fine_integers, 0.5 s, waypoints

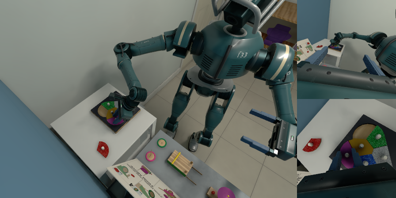R 502 -381 921, 32 -47 -82, -83 -56 0, 32. L 435 135 1155, -15 -99 -7, -99 15 4, 110. Base. Camera 814 -81 1619, -56 -23 -79, -42 91 3
50220,-38100,92054,24394,-12884,7552,3162,43549,13475,115511,11606,-13083,10383,11000,0,0,0

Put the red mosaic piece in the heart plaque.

54272,-37339,95054,23889,-14017,6867,3162,43548,13474,115506,11606,-13082,10383,11000,-11,-9,0
